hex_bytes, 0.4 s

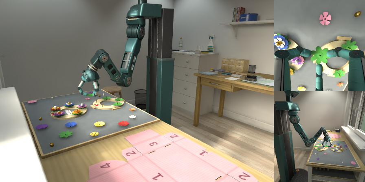R -267 347 1107, -1 100 0, 98 1 18, 45, tips 0 -33 137, 26 15 137, -25 15 136. Base. Camera 416, 0 28 96, 100 0 0

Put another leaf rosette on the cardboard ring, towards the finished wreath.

7EE8E983C8017FE7E5B8C800800800800800800800800800800800800
